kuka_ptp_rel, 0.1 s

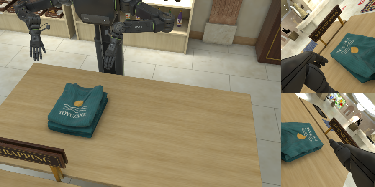R joints 37 72 -35 131 61 -65 30, 458 -243 1092, 6 2 -100, 92 38 7, 25, tips 47 87 63, 22 121 81, 3 129 86, -15 119 85, -33 104 71. L joints 83 66 -80 130 61 -71 53, 467 196 1112, -1 0 -100, -97 24 1, 81, tips 12 11 103, 18 -88 104, 3 -89 106, -11 -90 102, -23 -88 85. Torso joints 821. Base. Camera 1599 589 2055, -69 -13 -71, -20 98 1

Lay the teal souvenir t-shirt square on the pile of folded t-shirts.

END
